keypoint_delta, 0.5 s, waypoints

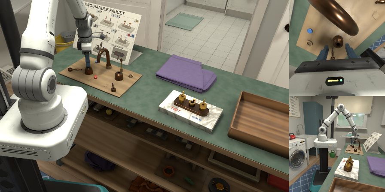R -270 675 1149, 0 100 1, 22 1 -98, 56. Base. Camera 753, 3 61 79, 100 -6 0

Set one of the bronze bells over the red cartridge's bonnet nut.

R500536494501500501501500501 B500500500
